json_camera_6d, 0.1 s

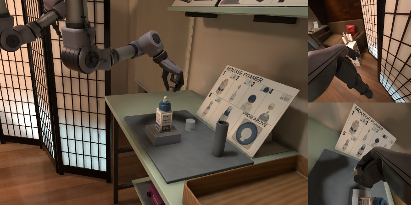R 77 -63 1036, -6 93 36, 100 3 7, 14, tips 14 31 124, 22 61 125, 5 60 125, -12 43 56, -28 41 51. L -569 -375 1316, 7 76 64, 94 17 -30, 96, tips 15 12 123, 26 -105 124, 5 -106 125, -16 -106 122, -40 -102 103. Base. Camera 495, 6 -93 -36
{"right": {"position": [0.077, -0.063, 1.036], "rotation": [-0.057, -0.363, 0.930, 0.997, 0.031, 0.073], "gripper": 0.014, "thumb": [0.014, 0.031, 0.124], "index": [0.022, 0.061, 0.125], "middle": [0.005, 0.060, 0.125], "ring": [-0.012, 0.043, 0.056], "little": [-0.028, 0.041, 0.051]}, "left": {"position": [-0.569, -0.375, 1.316], "rotation": [0.342, -0.623, 0.704, 0.937, 0.174, -0.302], "gripper": 0.096, "thumb": [0.015, 0.012, 0.123], "index": [0.026, -0.105, 0.124], "middle": [0.005, -0.106, 0.125], "ring": [-0.016, -0.106, 0.122], "little": [-0.040, -0.102, 0.103]}, "base": [0.000, 0.000, 0.000]}

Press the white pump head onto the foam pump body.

{"right": {"position": [0.077, -0.064, 1.004], "rotation": [0.104, -0.345, 0.933, 0.993, 0.094, -0.076], "gripper": 0.000, "thumb": [0.019, 0.063, 0.110], "index": [0.020, 0.043, 0.118], "middle": [0.005, 0.044, 0.117], "ring": [-0.012, 0.043, 0.056], "little": [-0.028, 0.041, 0.051]}, "left": {"position": [-0.569, -0.375, 1.316], "rotation": [0.341, -0.623, 0.704, 0.938, 0.174, -0.301], "gripper": 0.096, "thumb": [0.015, 0.012, 0.123], "index": [0.026, -0.105, 0.124], "middle": [0.005, -0.106, 0.125], "ring": [-0.016, -0.106, 0.122], "little": [-0.040, -0.102, 0.103]}, "base": [0.000, 0.000, 0.000]}
